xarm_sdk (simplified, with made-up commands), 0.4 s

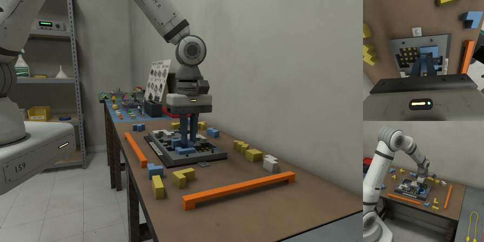R 550 89 48, 1 0 -100, -88 -47 -1, 14. Camera 583 -454 221, -9 97 -22, 99 10 2
arm.set_servo_cartesian([550.0, 88.9, 48.0, -179.7, -0.2, -62.2])
arm.set_gripper_position(108)

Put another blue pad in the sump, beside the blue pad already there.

arm.set_servo_cartesian([549.2, 88.8, 36.0, -179.6, -0.2, -62.2])
arm.set_gripper_position(79)
